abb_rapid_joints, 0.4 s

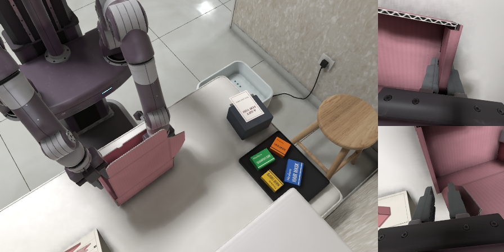R joints -7 12 14 113 21 27 -11, 447 -104 830, 24 20 -95, -3 98 19, 26. L joints -12 26 22 105 1 27 13, 415 112 718, 0 -1 -100, -3 100 -1, 14. Torso joints 520. Base. Camera 843 -113 1754, -37 30 -88, 60 80 2
T_ROB_R: MoveAbsJ [-7.2,11.9,14.0,113.5,21.3,26.8,-11.4], vmax, fine, tool0;
T_ROB_R: g_MoveTo 25.9;
T_ROB_L: MoveAbsJ [-12.0,25.5,22.4,105.0,1.0,27.0,12.9], vmax, fine, tool0;
T_ROB_L: g_MoveTo 13.7;
Set_torso [519.6];
Set_base [0.0,0.0,0.0];

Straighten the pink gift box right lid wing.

T_ROB_R: MoveAbsJ [-16.7,15.8,12.3,113.2,4.8,33.8,11.7], vmax, fine, tool0;
T_ROB_R: g_MoveTo 26.5;
T_ROB_L: MoveAbsJ [-12.2,26.1,22.5,104.8,0.0,26.9,13.7], vmax, fine, tool0;
T_ROB_L: g_MoveTo 8.9;
Set_base [-0.1,-0.1,0.0];
